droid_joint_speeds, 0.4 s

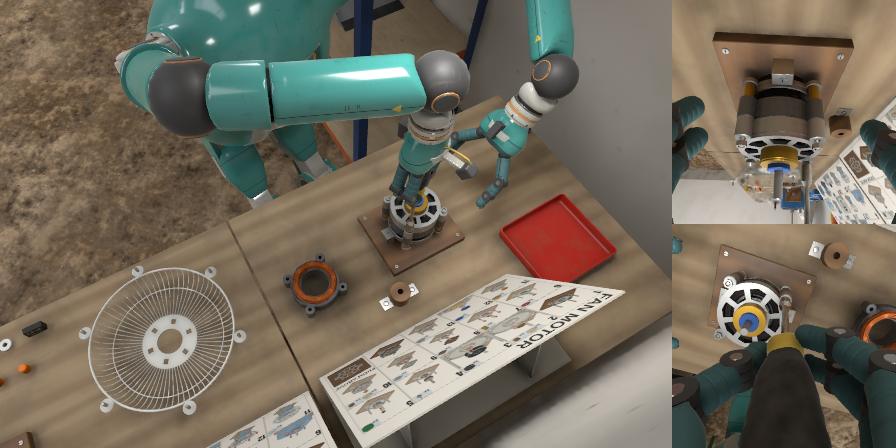R joints 150 44 -105 77 128 -86 139, 533 -36 248, 1 1 -100, 13 -99 0, 15, tips 0 -17 145, 12 15 146, -12 16 146. L joints 123 70 -98 91 -41 62 19, 533 112 126, -12 -56 -82, 97 -23 1, 105, tips 0 61 146, 12 -60 147, -12 -61 147. Torso joints 386. Base. Camera 777 -405 930, -37 29 -88, 66 75 -3

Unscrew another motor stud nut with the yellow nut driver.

[0.01, 0.00, 0.01, -0.02, 0.00, -0.03, 0.00, 1.00, 0.000, 0.000, 0.000, 0.000, 0.000, 0.000, 0.000, 0.000, 0.000, 0.00, 0.01, 0.00, 0.01, 0.00, 0.00, 0.00, 0.16, 0.000, 0.000, 0.000, 0.000, 0.000, 0.000, 0.000, 0.000, 0.000, 0.000, 0.000, 0.000, 0.000]
